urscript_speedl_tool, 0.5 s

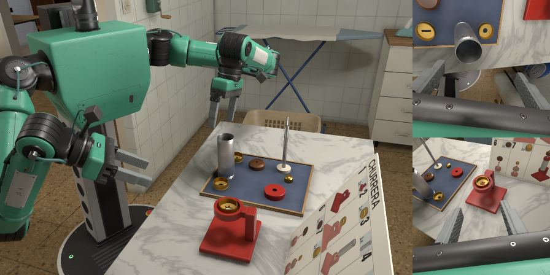R -146 400 611, 83 53 20, 23 0 -97, 59. L 30 426 915, -19 97 -17, -47 -24 -85, 110. Base. Camera 633, -2 47 88, 100 3 0

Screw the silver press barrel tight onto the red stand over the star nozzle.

speedl(in_tool([0.000, 0.000, -0.001, 0.00, 0.00, 0.00]), a=5) # right
rq_move(118) # right
speedl(in_tool([0.017, -0.013, -0.002, 0.35, 0.14, -0.31]), a=5) # left
rq_move(0) # left
set_base([0.000, 0.000, 0.000])
